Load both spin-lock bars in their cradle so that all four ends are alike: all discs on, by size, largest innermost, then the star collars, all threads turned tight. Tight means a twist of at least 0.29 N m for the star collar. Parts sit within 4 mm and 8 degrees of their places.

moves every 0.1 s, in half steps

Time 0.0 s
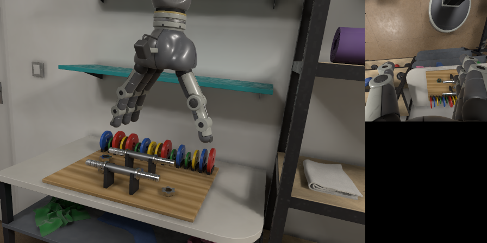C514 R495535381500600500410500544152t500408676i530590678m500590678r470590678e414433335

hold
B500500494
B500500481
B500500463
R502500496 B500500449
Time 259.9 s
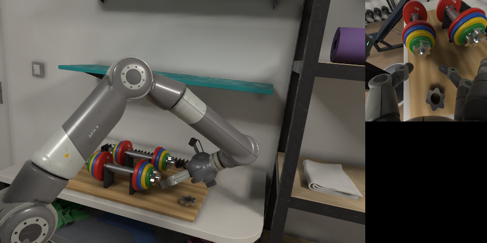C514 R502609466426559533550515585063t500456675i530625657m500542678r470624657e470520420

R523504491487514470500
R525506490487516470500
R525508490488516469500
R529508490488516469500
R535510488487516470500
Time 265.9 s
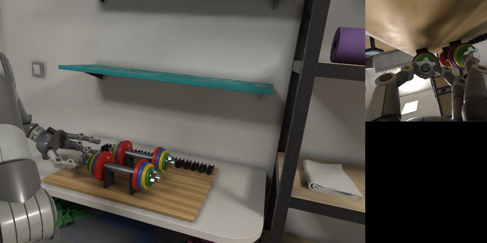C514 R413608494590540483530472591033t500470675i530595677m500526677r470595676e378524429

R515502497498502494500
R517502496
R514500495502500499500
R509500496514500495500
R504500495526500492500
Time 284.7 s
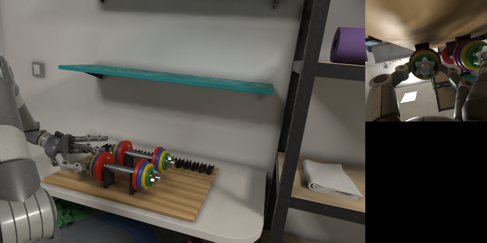C514 R422609491593530477530478593063t500456676i530624657m500542678r470625657e377527432

R501498502485500506500t500512500m500488500
Rt500512500m500488500
Rt500512500m500488500
R500500500500500500500t500500499m500489500
Rt500502499m500497500
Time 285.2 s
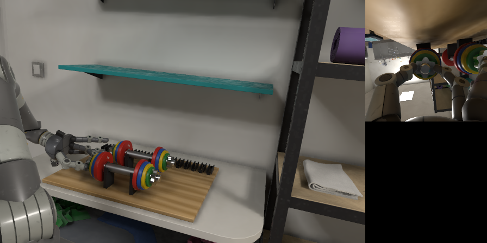C514 R422609491592531475530484594038t500466677i530624657m500527678r470625657e377527432

Rt500513496i500497503m500485494r500497503
R502500499502500499500t500524492i500493506m500473488r500493506
R499500498514500495500t500519495i500493506m500480492
R499500498526500492500t500515496i500492506m500483494r500492506
R499502498530500491500t500518495i500492506m500478492r500492506
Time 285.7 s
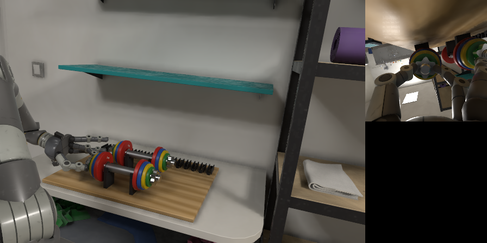C514 R422609491593530479530471591035t500468675i530616664m500526677r470616664e377527431

R500504500532500490500t500521493i500492506m500473489r500492506
R500504500532500490500t500517495i500492505m500477491r500492505
R497506499532500490500t500520494i500492505m500472489r500492505
R497506499532500490500t500523492i500492505m500468486r500492505
R499506498532500490500t500525491i500492505m500463483r500492505
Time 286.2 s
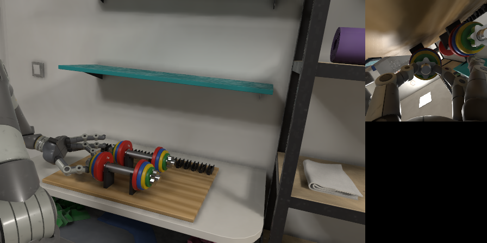C514 R422609491596525488525442577034t500470675i530604672m500527677r470604672e375526429

R498506501532500490500t500528489i500493503m500459479r500493504
R498506501532500490500t500529489i500496502m500457478r500496502
R498506501534500489500i500497501
R498506501534500489500i500496501r500499500
R498506501534500489500
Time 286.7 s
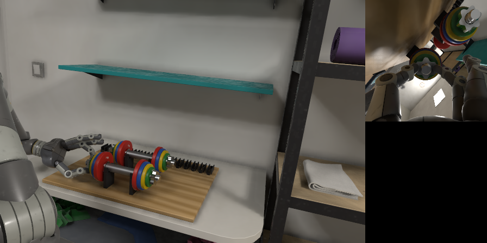C514 R422609491598519494519421559033t500470675i530596676m500527677r470598675e372527427

R498506501532500490500t500528489r500498501
R498504501521500495500r500497501
hold
hold
R499504503514500495500
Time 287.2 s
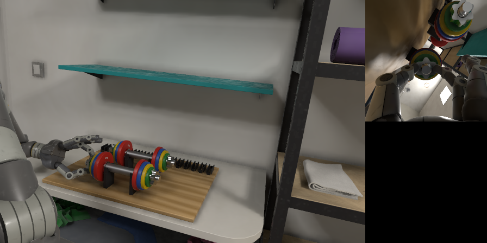C514 R422609491599515496515413547033t500471675i530594676m500527677r470595676e370528426

R499504503524500493500
hold
hold
R499504503504500499500
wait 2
R499498503t500521492m500466485
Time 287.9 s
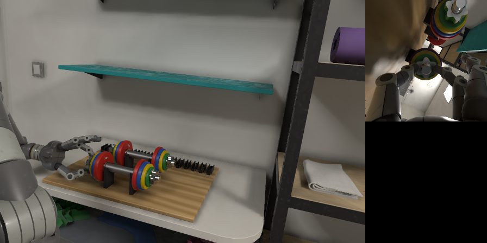C514 R422609491599512498512409538033t500471675i530594676m500527677r470595676e369529426

R499494503t500507498m500487497
Rt500499500m500501500
Rt500499500m500503500
Rt500499500m500504500
Rt500498500m500504500
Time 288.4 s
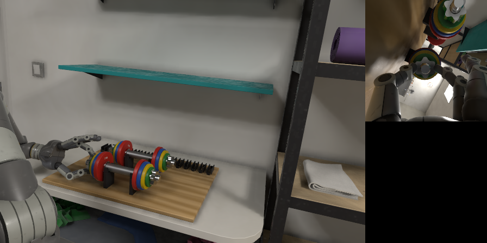C514 R422609491599513498513408538040t500466676i530594676m500530678r470595676e369528426

Rt500489500i500514493m500513500r500514492
Rt500487500i500517491m500515500r500517491
Rt500487500i500520488m500511500r500517490
Rt500495500i500514490m500503500r500514490
R497498499t500496500i500511492m500503500r500513490
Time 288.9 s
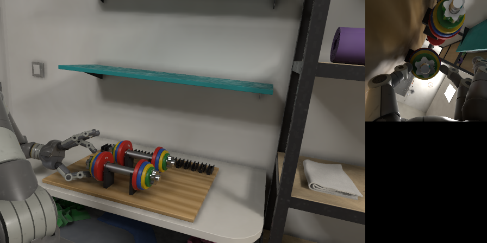C514 R422608491599512498512408537068t500453676i530615664m500544678r470614665e369529426

R477494506498500501500i500508494
R457488512499498506500t500496500m500504500r500506495
R459480511495492513500t500495500i500504497m500505500
R472470505489486522500t500496500
R480464499488486525500t500493500m500507500
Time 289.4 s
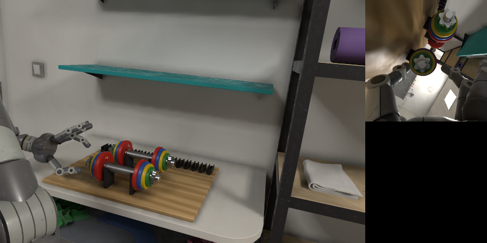C514 R413604493597522503519412543078t500449676i530625657m500549678r470624657e372524421

R480462499489486527500t500496500m500504500
R476460500488486528500t500491500m500509500
R477454499488486525500t500496500m500503500
R474448501488486525500t500493500m500506500
R468442503489488527500
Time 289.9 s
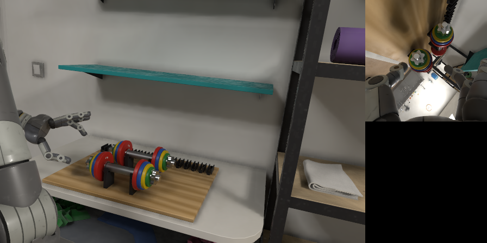C514 R407594493589544511532423555092t500441676i530625657m500557678r470624657e386510410

R464434501488488525500
R464432501490488521500
R467442501494492516500
R475458503497496509500
R487478502
